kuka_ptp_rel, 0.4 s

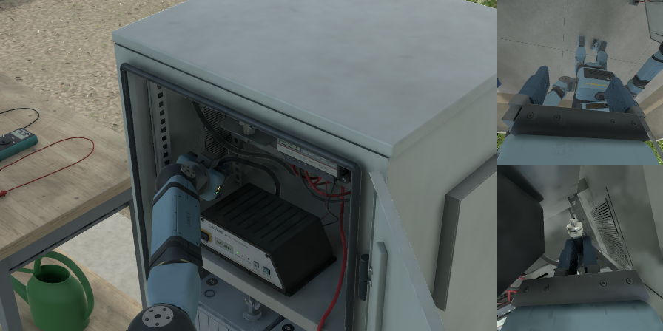R joints 91 3 -92 50 43 -36 73, 910 42 100, 88 29 -39, -18 94 28, 14. L joints 169 19 -138 66 -24 115 -150, 453 237 569, 0 0 -100, 0 -100 0, 94. Torso joints 462. Camera -56 -971 1020, 61 58 -55, 68 -73 -3

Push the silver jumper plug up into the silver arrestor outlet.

R: PTP_REL {A1 -0.02, A2 -0.09, A3 -0.03, A4 -0.09, A5 -0.17, A6 -0.02, A7 0.00}
R: GRIP(23.6)
